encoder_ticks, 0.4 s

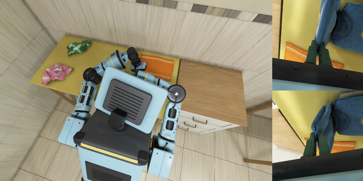R joints 152 4 -96 97 -78 108 -92, 458 -25 985, 25 -41 -88, 6 91 -40, 8. L joints 132 12 -77 67 112 -90 -121, 565 -26 983, -15 -40 -90, -2 91 -40, 7. Torso joints 296. Base. Camera 65 -116 1787, 41 12 -90, 26 -96 -1
3782,2093,960,3147,1165,3277,1006,8,3551,2179,1170,2812,3323,1019,676,7,296,0,0,2048

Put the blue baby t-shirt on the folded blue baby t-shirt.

3782,2095,960,3148,1165,3278,1006,7,3551,2178,1171,2811,3323,1020,676,4,296,0,49,2046
